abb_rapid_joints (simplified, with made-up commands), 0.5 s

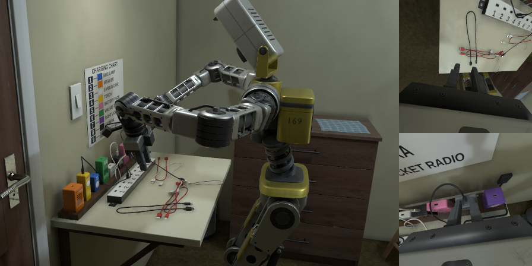R joints 98 40 -122 90 50 -42 76, 618 -219 118, 67 1 -74, 2 -100 1, 19. L joints 108 77 -105 106 115 -87 28, 374 316 213, -10 -34 -93, 1 -94 35, 27. Torso joints 423. Base. Camera -22 1434 672, 19 -94 -29, -98 -21 3
T_ROB_R: MoveAbsJ [98.2,39.5,-121.8,90.5,50.4,-42.1,75.7], v10, fine, tool0;
T_ROB_R: g_MoveTo 18.7;
T_ROB_L: MoveAbsJ [107.8,77.1,-104.5,106.2,115.0,-87.0,27.7], v10, fine, tool0;
T_ROB_L: g_MoveTo 26.7;
Set_torso [422.8];
Set_base [0.0,0.0,0.0];

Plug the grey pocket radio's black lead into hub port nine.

T_ROB_R: MoveAbsJ [105.8,47.1,-121.5,109.4,51.0,-53.1,81.1], v200, fine, tool0;
T_ROB_R: g_MoveTo 21.7;
T_ROB_L: MoveAbsJ [107.4,77.1,-104.7,106.2,114.9,-86.6,27.5], v10, fine, tool0;
Set_torso [425.5];
Set_base [-0.1,0.0,0.0];
